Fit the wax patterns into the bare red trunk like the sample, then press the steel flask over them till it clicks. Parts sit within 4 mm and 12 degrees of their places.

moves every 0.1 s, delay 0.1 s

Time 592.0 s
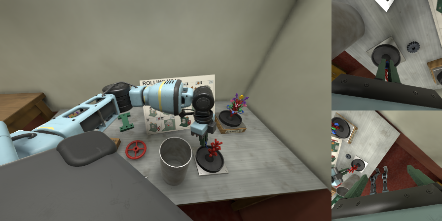C541 R617536279500600500581500441110e619516210 L542608318518597482567501574009e456560339 E536541

L502503499
L502503499
hold
L501502499
L502502498
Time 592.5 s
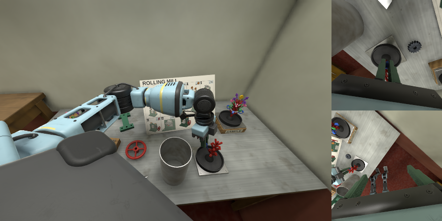C541 R616536279500600500581500441110e619516210 L543610317518597482567501574009e457561338 E536541

L503503498
L503505498
L503504498
hold
L500501499
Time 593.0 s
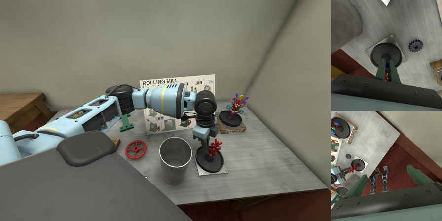C541 R616536279500600500581500441110e619516210 L544611316518597482567501574009e458561338 E536541

hold
hold
L500501500500500500519
hold
L500500500
hold
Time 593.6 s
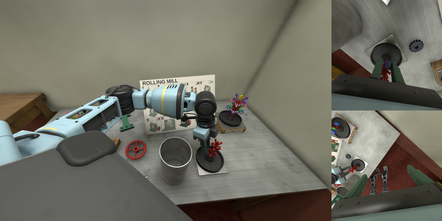C541 R616536279500600500581500441110e619516210 L544612316518597482567501574028e458562338 E536541

L498497501
L495492504
L489485509
L483478514e483485505
L471477517501498502500
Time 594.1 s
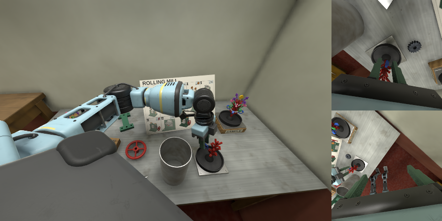C541 R616536279500600500581500441110e619516210 L542608318518597482567501575028e456560339 E536541

L455484518502496503500
L442492519503495505500
L436496519504494505500
L435498519505494506493
L434499518505494506500e443489489
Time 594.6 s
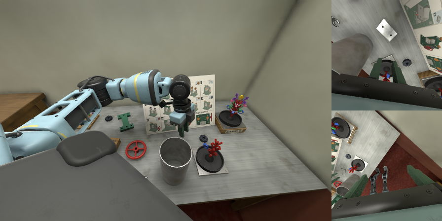C541 R617536279500600500581500441110e619516210 L518601328514598488561501579028e433554340 E536541

L434499518504494506500
L433498519504493507500
L433498519504493507500
L433498518504493507500
L433498518504494507500
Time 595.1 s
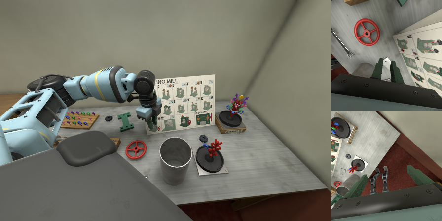C541 R617536279500600500581500441110e619516210 L478600339503600498550500587021e398549327 E536541

L434498518504494507500
L434498518503494507500
L434498518503493507500
L433498518503493507500
L433498518504494507500e472494466
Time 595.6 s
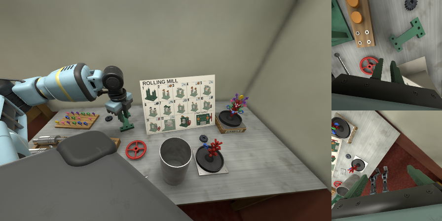C541 R617536279500600500581500441110e619516210 L446599347492600503540500592021e381545313 E536541

L434498517503494507500e478495468
L434497518503493507500e482495471
L433497518503493507500e486495475
L434497518503494507500e489498479
L434497517502494507500
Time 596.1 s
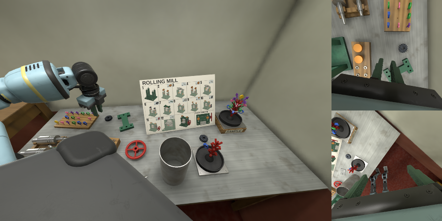C541 R616536279500600500581500441110e619516210 L410597356479597507529500596021e369541296 E536541

L434498517502493507500
L434497518503493508500
L433497517502494508500
L434500517502494507500
L435504518502494507500e502502505
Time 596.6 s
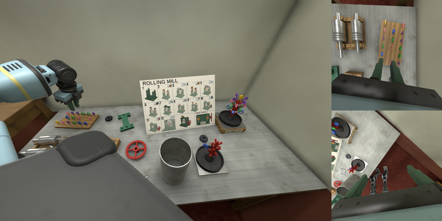C541 R617536279500600500581500441110e619516210 L374596366465593507517499599021e366540290 E536541

L441515516502494507500e504504510
L454530513501495506500e505507511
L470539509501497504500e506505514
L485539507501499502500e506504512
L495533503
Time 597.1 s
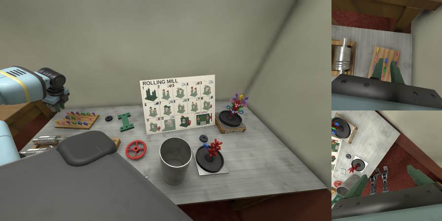C541 R617536279500600500581500441110e619516210 L346606372455589505508499600021e368542294 E536541

L501522502
L501512500
L501505500
hold
hold
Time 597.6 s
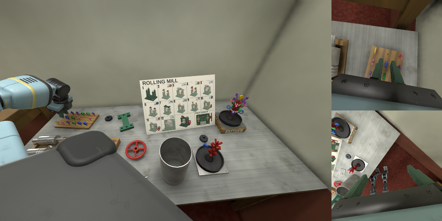C541 R616536279500600500581500441110e619516210 L344616373455589505508499600021e370542297 E536541

hold
L503503501499502501500
L504507502498503501500
L503510502498503501500
L500511501
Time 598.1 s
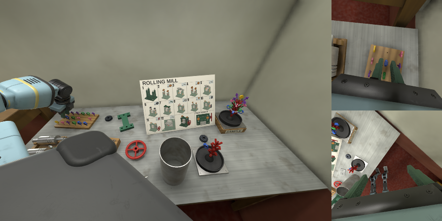C541 R616536279500600500581500441110e619516210 L346618373454589505511500599021e370543298 E536541

L500510500
L500507500
hold
L500501500
L500500500500500500487
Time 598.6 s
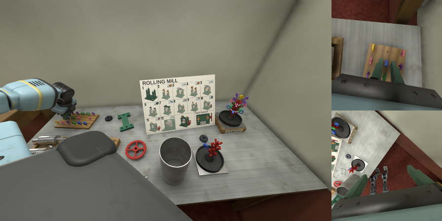C541 R616536279500600500581500441110e619516210 L346622374454588505511501599021e371543300 E536541

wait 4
L500500500500500500497
hold
hold
L500494500
L500485500
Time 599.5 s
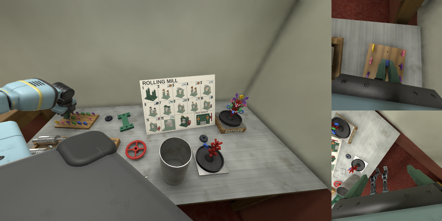C541 R616536279500600500581500441110e619516210 L346622373454588504511501599009e371543299 E536541

L500474500
L501464499
L508454498500502499500
L518449496499505498500e493495486
L536457493499510497500e493497485
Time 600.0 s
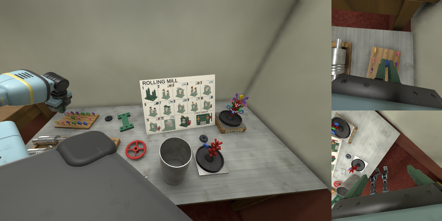C541 R616536279500600500581500441110e619516210 L348603373455589506513501599009e368540293 E536541

L552471490499515496500e493499484
L563486488498518495500
L567497488498519494500
L568503487497519494500
L569503487496519494500
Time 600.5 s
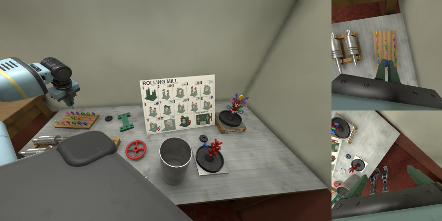C541 R616536279500600500581500441110e619516210 L374593368464592514538501592009e366540289 E536541

L570504487496519494500
L569504486496519494500e507506516
L569503485495519494500e509508520
L569503485495519494500
L569503486495519495500
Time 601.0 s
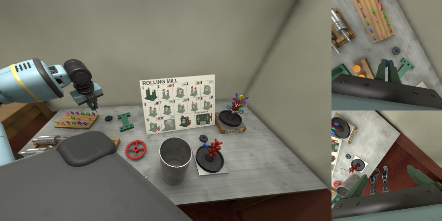C541 R616536279500600500581500441110e619516210 L414594360481597518570501571009e370542298 E536541

L568503485495519496500
L568502485494519496500
L567502485494519496500
L567502485494519497500
L566502484494519497500e541507538
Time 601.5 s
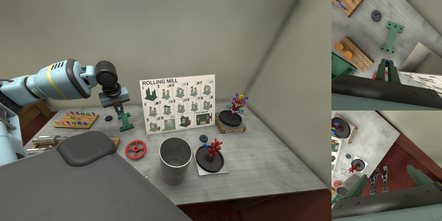C541 R616536279500600500581500441110e619516210 L450595352493599513591501542009e385546318 E536541

L566501485494519497500e545505536
L566500485494519498500e550505534
L566502484493519499500e557507532
L566501484494519499500e559506527
L565502484494519499500e561506522
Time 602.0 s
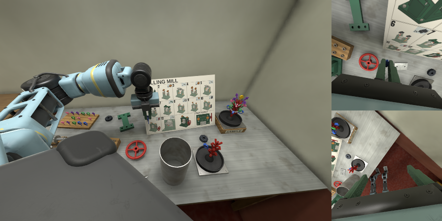C541 R616536279501600500581500441110e619516210 L482596345499600503599501511009e407549333 E536541

L565500485494519499500e564504517
L565501484493519500500e567505511
L565501484494519501500e568503505
L564502484494518501500e569502499
L564502484494518501500e570499494
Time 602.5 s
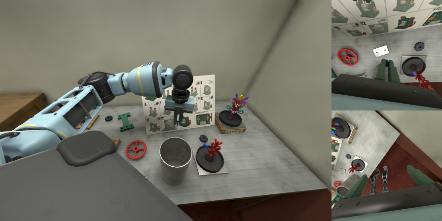C541 R617536279500600500581500441110e619516210 L521597336496599490596501473009e450552341 E536541

L564501485494519502500
L563501485495519502500
L559502484496518502500
L551505484496516502500
L533513483497512502500
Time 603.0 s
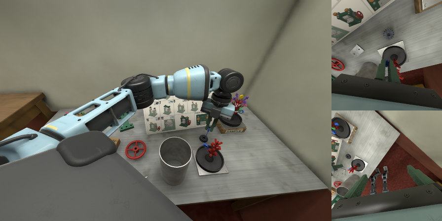C541 R616536279500600500581500441110e619516210 L554597327487598482582500442009e487550328 E536541

L514520482499507501500
L500520486500503500500
L495513492
L496507497
hold
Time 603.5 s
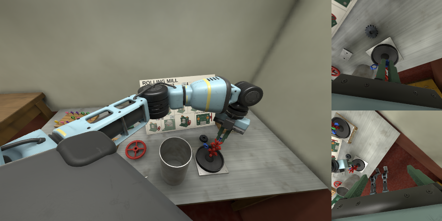C541 R616536279500600500581500441110e619516210 L559605320484597482576500435009e490554326 E536541

L500500500
hold
hold
L499502500
L498504499500499500500
L497505499
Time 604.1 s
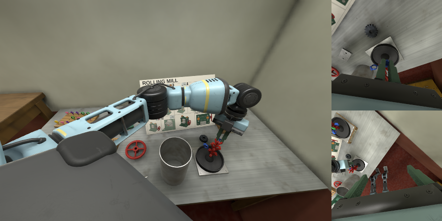C541 R616536279500600500581500441110e619516210 L558606320484597482576500435009e490555326 E536541

L498504498
L498503498
L499503498
L499502499e498498501
L499502498
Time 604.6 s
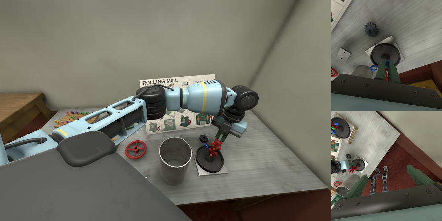C541 R616536279500600500581500441110e619516210 L557608319484597481576500435009e489556327 E536541

L499502498
L498504498
L497505497
L496507497
L498503499
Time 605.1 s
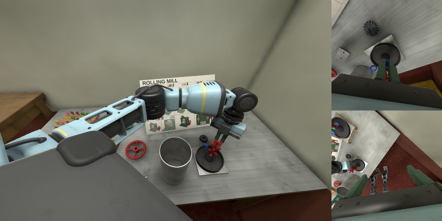C541 R616536279500600500581500441110e619516210 L556610317484597481576500435009e488557327 E536541

hold
hold
L500501500500500500519
hold
hold
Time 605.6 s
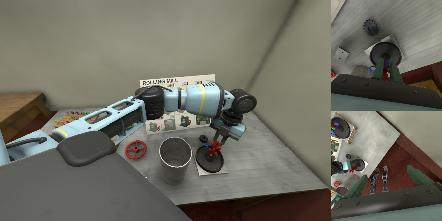C541 R616536279500600500581500441110e619516210 L556610317484597481576500435028e487557327 E536541

hold
L502497502
L504492505
L507484510
L509476516500501499500
L498476519501503498500
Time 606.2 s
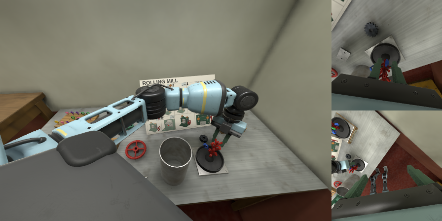C541 R616536279500600500581500441110e619516210 L558607320484597481576500435028e489555327 E536541

L473485517503505497500
L452494516505507496500e447497529
L440497515505509495500
L435497515505510495493
L433499514505510495500
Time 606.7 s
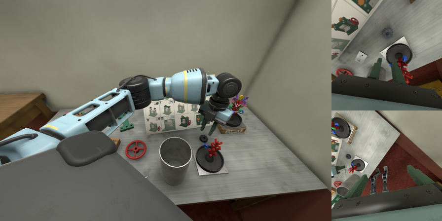C541 R616536279500600500581500441110e619516210 L542600329489599489569499428028e471551336 E536541

L433499514505509495500
L433499514504509495500e423497503
L433498514504510494500e422495495
L433498514504510494500e421495487
L433498514504510494500
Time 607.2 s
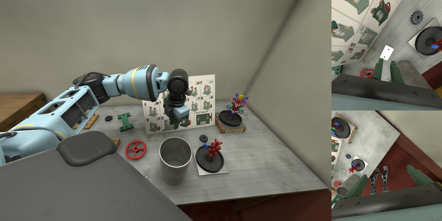C541 R616536279500600500581500441110e619516210 L506599336499600499555500416021e430551340 E536541

L434498514503510494500
L434497514503510494500
L434498513503510494500
L434498513503510493500
L434497514503509493500
